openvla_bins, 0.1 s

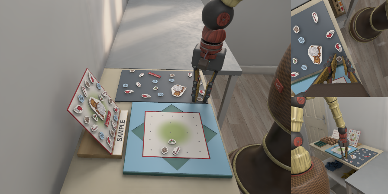R 192 -5 755, 0 78 62, 92 25 -30, 21. Camera 495, 0 -78 -63

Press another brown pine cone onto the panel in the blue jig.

128 125 126 128 128 128 31
